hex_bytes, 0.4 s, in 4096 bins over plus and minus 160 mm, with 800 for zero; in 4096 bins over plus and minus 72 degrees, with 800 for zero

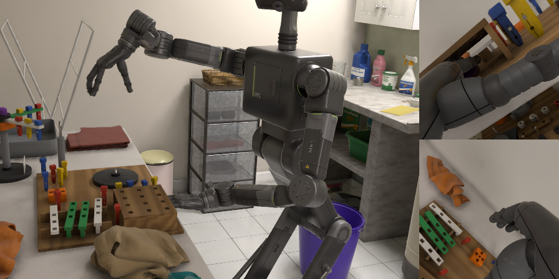R -287 328 1481, 0 100 0, -86 0 -51, 96, tips 15 -12 123, 21 106 124, 4 106 125, -13 107 122, -28 104 102. L -119 771 1500, -60 78 -16, 75 62 20, 96, tips 123 -19 42, 29 -136 105, 0 -155 99, -17 -134 108, -38 -123 85. Base. Camera 1542, 1 30 95, 100 -4 0

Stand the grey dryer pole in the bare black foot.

8077FB7FD80080080000080080080080080080080080080080080080080080080081689879C7F28018100138008008007E08558488027ED7E18017F57FE800800800800800800
